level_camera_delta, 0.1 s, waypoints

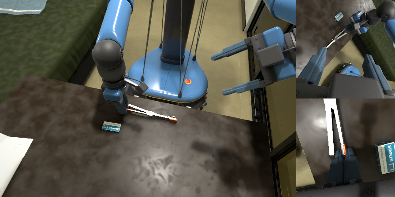R -72 579 392, 11 99 -8, -25 -5 -97, 6. L 172 327 317, -74 66 15, -31 -52 80, 70. Camera 1335, 2 80 60, 100 -2 0

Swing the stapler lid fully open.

R500501500500500501494 L499500499500500500500
